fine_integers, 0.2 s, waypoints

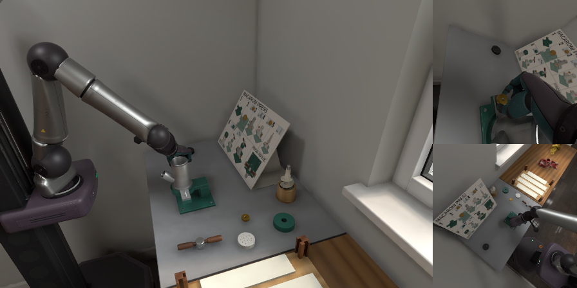R 471 -14 101, 0 0 -100, 60 80 0, 12, tips 14 28 125, 15 65 126, 6 45 69, -10 41 62, -22 40 56. Base. Camera 403 -882 700, 22 84 -50, 96 -28 -5
47132,-1381,10096,9853,29783,5,1173,1363,2810,12490,1532,6493,12573,645,4473,6899,-956,4133,6200,-2189,4021,5595,0,0,0

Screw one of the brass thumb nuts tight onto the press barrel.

47111,-1384,10103,9865,29783,-15,1704,1463,2411,12490,1532,6993,12573,643,4473,6821,-957,4135,6214,-2174,4020,5598,-19,-21,0
